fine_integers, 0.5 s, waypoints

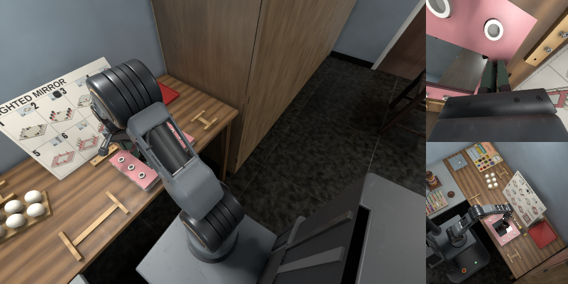R 528 -69 833, 0 0 -100, 83 56 0, 7. Base. Head -55 53. Camera -17 106 1454, 35 -50 -80, -82 -57 0
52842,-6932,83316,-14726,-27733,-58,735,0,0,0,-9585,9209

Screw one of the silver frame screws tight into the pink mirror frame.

52815,-6977,83302,-27803,-14468,-80,0,-3,0,-1,-9572,9208
